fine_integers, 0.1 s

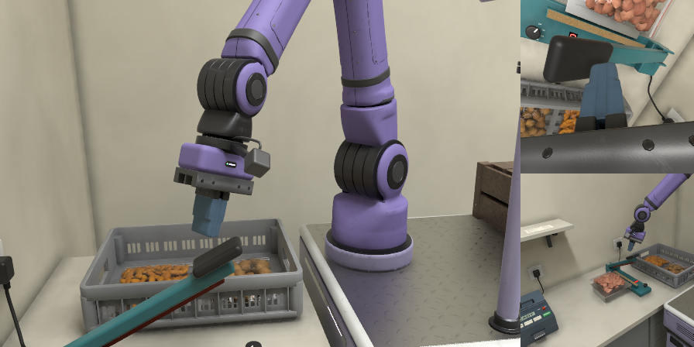R 577 273 269, 24 23 -94, 78 54 32, 0. Camera 565 877 497, -10 -96 -25, -99 11 -2
57702,27323,26862,13804,26620,4801,0

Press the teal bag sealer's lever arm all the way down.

57131,27418,24562,13786,26618,4815,48
